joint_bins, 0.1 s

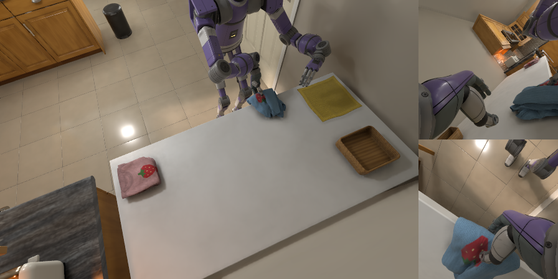R joints 98 12 -119 119 23 -92 -58, 416 1 818, 97 0 -26, -26 0 -97, 37, tips 15 21 124, 21 73 125, 4 73 125, -13 73 122. L joints 36 30 7 101 96 -64 -59, 518 188 932, 38 -55 -74, -42 61 -67, 48, tips 15 -15 125, 21 -78 125, 4 -78 125, -12 -79 122. Torso joints 422. Base. Camera 1088 -532 1833, -46 11 -88, 39 92 -9

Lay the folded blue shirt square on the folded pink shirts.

128 128 128 128 128 128 128 111 128 126 128 128 129 128 128 129 128 128 129 128 128 128 128 128 128 128 128 127 128 128 128 128 128 128 128 128 128 128 128 128 128 128 128 128
